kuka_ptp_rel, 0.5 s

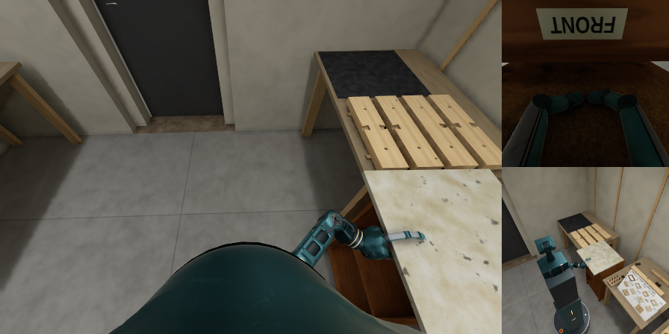R joints 47 12 72 -80 -77 34, 264 -502 111, -1 -99 17, 86 7 50, 17, tips 0 -12 148, 12 7 149, -21 12 152. Torso joints 683. Base. Camera 105 -10 747, 58 -3 -82, -6 -100 0

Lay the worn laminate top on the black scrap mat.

PTP_REL {A1 -0.12, A2 0.11, A3 -0.23, A4 -0.06, A5 -0.13, A6 0.09}
GRIP(2.2)
SET_base({forward 27.5, left 0.0, turn_left -0.01})
